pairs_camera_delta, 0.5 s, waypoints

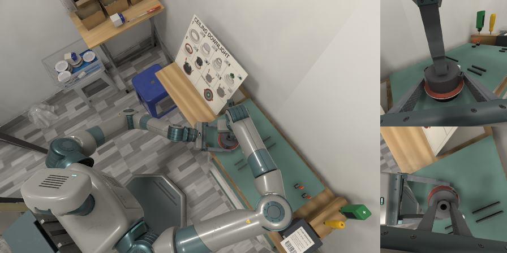R 186 46 1076, 6 33 94, 100 -2 -6, 35. L 183 62 1121, 96 12 24, -4 94 -33, 104. Base. Camera 1141, -6 -33 -94

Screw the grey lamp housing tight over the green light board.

R: position x=+0 y=+0 z=+0 rotation rx=+3.6 ry=+20.7 rz=+60.1 grip=-6 | L: position x=+0 y=+0 z=+0 rotation rx=-0.1 ry=+0.1 rz=-0.2 grip=-3 | base forward=+0 left=+0 turn_left=+0.0
